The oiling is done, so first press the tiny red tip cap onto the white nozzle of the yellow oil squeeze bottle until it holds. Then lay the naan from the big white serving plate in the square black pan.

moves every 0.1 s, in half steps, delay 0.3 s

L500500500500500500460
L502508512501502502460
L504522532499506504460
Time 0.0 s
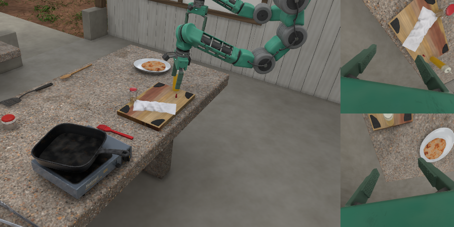C533 R544640708494600498411495545104e637604689 L514666580489599508486490599104e613629577

L507538556498510507500
L510550577497514511460
L511556587498516513460
L512560591498518513460
L510558591497518511460
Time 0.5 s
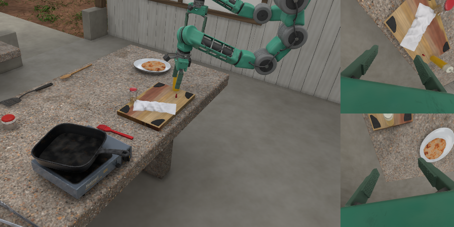C533 R544640708494600498411495545104e637604689 L515671588486599508491491599090e615631577

L510558591498518513464
L511558593500516513500
L513560593500516513500
L510560591498516513500
L510560591498518513500
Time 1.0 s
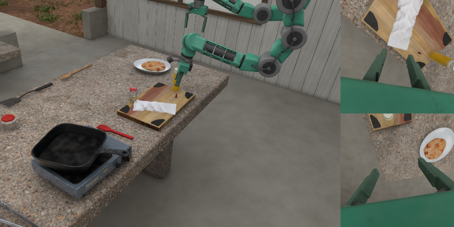C533 R544640708494600498411495545104e637604689 L518685610477597508506493600046e622634577

L510560591498518513500
L509560589500518513500
L508564584500516513500
L508566579498516513500
L505560561499514511500
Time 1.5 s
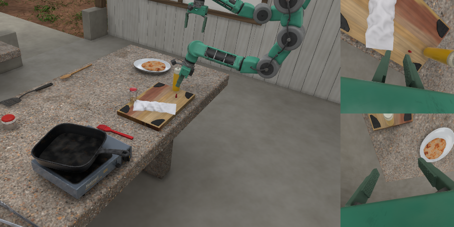C533 R544640708494600498411495545104e637604689 L521700632468594510521497598032e623635578

L499550538499512509500
L497534516
L497516505
hold
hold
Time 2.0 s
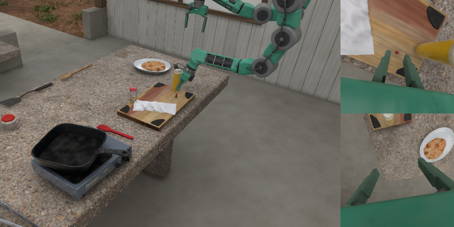C533 R544640708494600498411495545104e637604689 L522714647461591513532500595032e619636581

L499500498
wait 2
L498504501
L497524503
L493546504
L493554504
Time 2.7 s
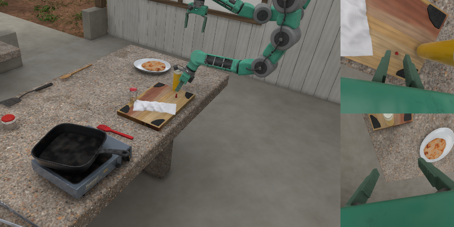C533 R544640708494600498411495545104e637604689 L522715647461591513532500595032e619637581

L492544502
L496526501
hold
hold
hold
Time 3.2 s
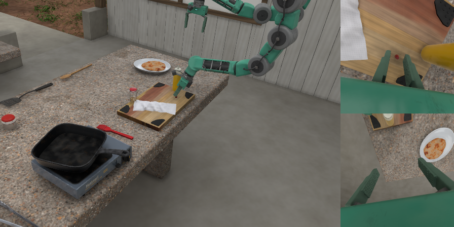C533 R544640708494600498411495545104e637604689 L520724648461591513532500595032e615637584

L500504500
L498508501500500500475
hold
hold
hold
hold
